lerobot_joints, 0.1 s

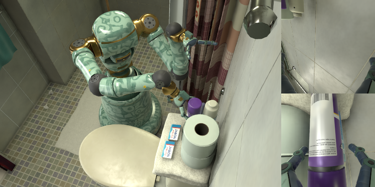R joints 112 5 -75 62 70 -63 -62, 602 94 509, 64 41 -65, -54 84 0, 61, tips 0 -36 96, 0 36 97. L joints 66 10 2 139 0 -97 -81, 454 219 619, 98 15 9, -15 99 -8, 83, tips 0 64 87, 0 -64 87. Torso joints 169. Camera 951 -214 1284, -55 18 -82, 43 90 -9
{"right_j1.pos": 112.3, "right_j2.pos": 5.3, "right_j3.pos": -75.4, "right_j4.pos": 62.5, "right_j5.pos": 69.7, "right_j6.pos": -63.4, "right_j7.pos": -62.4, "right_grip.pos": 74, "right_thumb_x.pos": 0.0, "right_thumb_y.pos": -36.2, "right_thumb_z.pos": 96.1, "right_index_x.pos": 0.0, "right_index_y.pos": 36.0, "right_index_z.pos": 97.0, "left_j1.pos": 66.2, "left_j2.pos": 10.1, "left_j3.pos": 1.5, "left_j4.pos": 138.6, "left_j5.pos": -0.3, "left_j6.pos": -97.5, "left_j7.pos": -80.9, "left_grip.pos": 100, "left_thumb_x.pos": 0.0, "left_thumb_y.pos": 64.2, "left_thumb_z.pos": 86.8, "left_index_x.pos": 0.0, "left_index_y.pos": -63.9, "left_index_z.pos": 87.2, "t1.pos": 168.9}

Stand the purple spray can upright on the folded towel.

{"right_j1.pos": 112.4, "right_j2.pos": 8.6, "right_j3.pos": -75.2, "right_j4.pos": 68.9, "right_j5.pos": 69.1, "right_j6.pos": -65.0, "right_j7.pos": -59.3, "right_grip.pos": 74, "right_thumb_x.pos": 0.0, "right_thumb_y.pos": -36.1, "right_thumb_z.pos": 96.1, "right_index_x.pos": 0.0, "right_index_y.pos": 36.5, "right_index_z.pos": 96.7, "left_j1.pos": 66.2, "left_j2.pos": 10.1, "left_j3.pos": 1.5, "left_j4.pos": 138.6, "left_j5.pos": -0.3, "left_j6.pos": -97.5, "left_j7.pos": -80.9, "left_grip.pos": 100, "left_thumb_x.pos": 0.0, "left_thumb_y.pos": 63.8, "left_thumb_z.pos": 86.7, "left_index_x.pos": 0.0, "left_index_y.pos": -64.3, "left_index_z.pos": 86.8, "t1.pos": 168.9}
